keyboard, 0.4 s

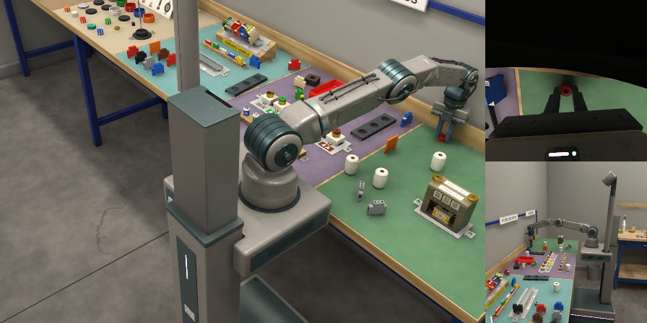R 700 942 1365, 0 100 0, 79 0 -61, 22. Base. Camera 968, 2 62 79, 100 -3 0

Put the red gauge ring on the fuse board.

> a27 r67 w5 x22
